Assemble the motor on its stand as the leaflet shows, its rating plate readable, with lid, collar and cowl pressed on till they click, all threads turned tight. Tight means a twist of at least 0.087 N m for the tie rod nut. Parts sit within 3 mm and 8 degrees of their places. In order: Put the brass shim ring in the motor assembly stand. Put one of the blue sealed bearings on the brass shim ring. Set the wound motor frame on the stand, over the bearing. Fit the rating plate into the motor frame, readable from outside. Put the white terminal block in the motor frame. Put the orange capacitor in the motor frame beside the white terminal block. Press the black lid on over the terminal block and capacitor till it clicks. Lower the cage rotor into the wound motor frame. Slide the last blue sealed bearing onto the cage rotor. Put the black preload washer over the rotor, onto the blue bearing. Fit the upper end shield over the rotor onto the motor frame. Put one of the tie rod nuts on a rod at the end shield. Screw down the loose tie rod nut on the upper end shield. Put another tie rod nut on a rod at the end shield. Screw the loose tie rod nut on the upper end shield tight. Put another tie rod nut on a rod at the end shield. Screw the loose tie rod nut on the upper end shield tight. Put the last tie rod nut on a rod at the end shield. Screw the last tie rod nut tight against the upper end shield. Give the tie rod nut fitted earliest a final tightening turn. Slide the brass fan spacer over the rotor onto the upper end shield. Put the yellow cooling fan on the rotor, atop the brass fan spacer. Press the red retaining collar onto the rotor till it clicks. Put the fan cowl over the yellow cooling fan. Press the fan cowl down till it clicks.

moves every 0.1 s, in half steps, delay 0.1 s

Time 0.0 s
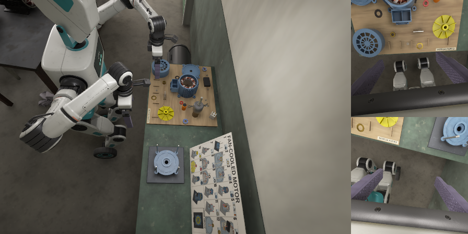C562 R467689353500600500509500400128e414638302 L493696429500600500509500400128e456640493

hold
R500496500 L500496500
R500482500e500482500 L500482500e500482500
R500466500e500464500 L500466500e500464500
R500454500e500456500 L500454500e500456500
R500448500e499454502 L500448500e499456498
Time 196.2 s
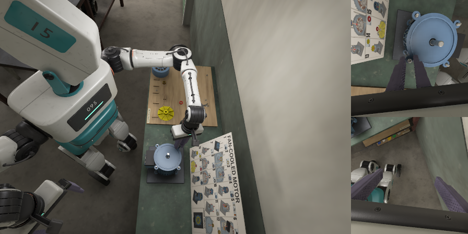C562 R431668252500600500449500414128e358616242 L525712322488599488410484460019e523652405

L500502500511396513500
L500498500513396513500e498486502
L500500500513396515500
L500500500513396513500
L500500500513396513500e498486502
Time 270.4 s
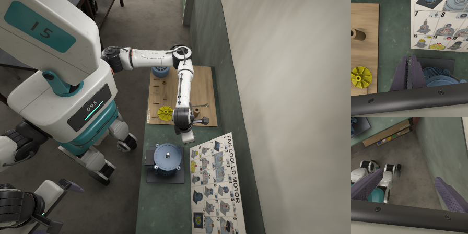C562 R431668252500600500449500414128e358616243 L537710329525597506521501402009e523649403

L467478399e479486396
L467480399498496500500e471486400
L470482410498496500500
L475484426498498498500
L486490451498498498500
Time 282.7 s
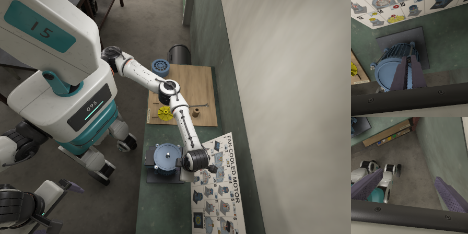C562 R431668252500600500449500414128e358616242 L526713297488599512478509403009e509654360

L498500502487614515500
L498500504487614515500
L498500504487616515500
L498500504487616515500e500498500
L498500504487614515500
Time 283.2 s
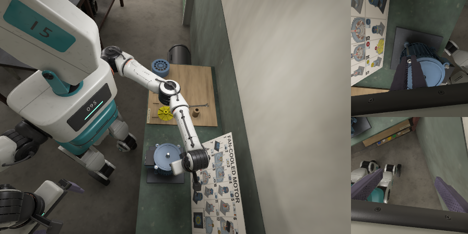C562 R431668252500600500449500414128e357615242 L526713297488599512404492474009e509655360

L498500504487614515500
L500500504487614515500
L500500504487614515500e500498496
L500500504487614515500
L500500502487616515500
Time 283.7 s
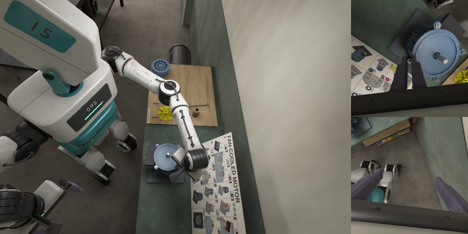C562 R431668252500600500449500414128e358616243 L525713297488599512434483574009e510655360

L500500502487616515500
L500500502487614515500e498496498
L500500502487612515500
L500500502487608513510
L500500502489588511500
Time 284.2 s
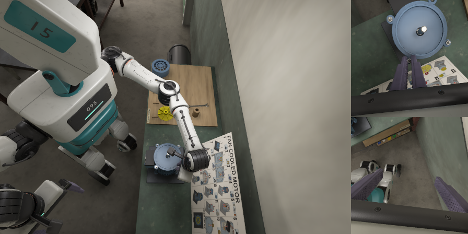C562 R431668252500600500449500414128e358616243 L525713297487598512538494592009e509655359

L500500502493562508500
L500500500496530504500
L498500500500504500500
L500500500502486498500
L500500500504468496500
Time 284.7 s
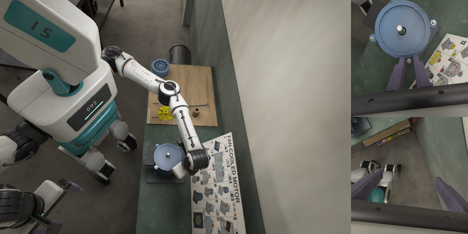C562 R431668252500600500449500414128e358616242 L525713297488598512577502564019e509655359

L500500500507438492500e502494500
L500500500511410489500
L500500500513398487500
L500500500513396487500
L500500500513396487500
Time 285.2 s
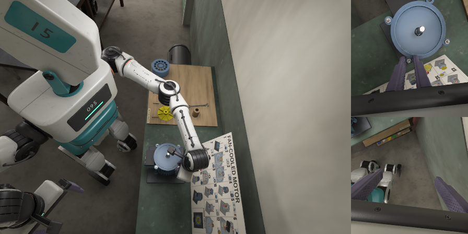C562 R431668252500600500449500414128e358616243 L525713297488598512521490597019e509655360

L500500500513396487500e500494498
L500500500513396487500
L500500500513396487500
L500500500513394487500
L500500500513394487500e500494498
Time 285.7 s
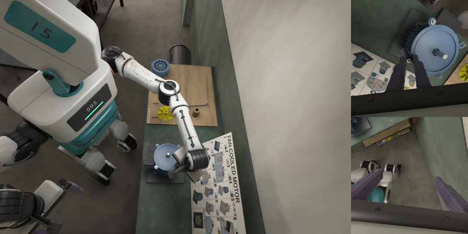C562 R430668252500600500449500414128e358616243 L525713297488599512429483568019e509655360

L500500500513396487500
L500500502513396487500
L500500502513396489500
L500500500513396489500
L498500498515396487500e496494498
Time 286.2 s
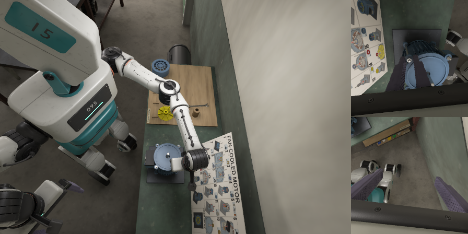C562 R430668252500600500449500414128e358616243 L525713297488599512402490483019e510655360

Re500498498 L498500500515396487500
L500500500513396487500
L502502500513396487500e500496504
L502498500513396487500
L500500500513396487500
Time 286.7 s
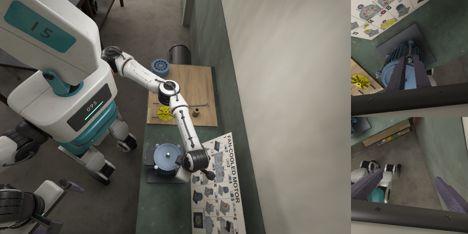C562 R431668252500600500449500414128e358616242 L525713297488598513470508405019e509654359

L498500500513396487500
L500500500513396487500
L500500500513396487500e500494504
L500500500513398487488
L500500500511416489500
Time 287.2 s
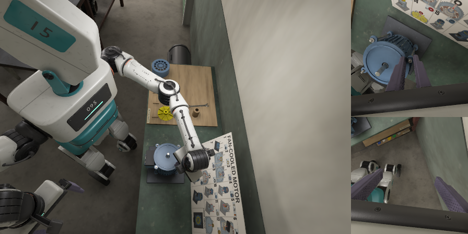C562 R431668252500600500449500414128e358616242 L525713297487598513565518426019e509653359

L500500500507440492500
L500500500502468496500
hold
hold
hold
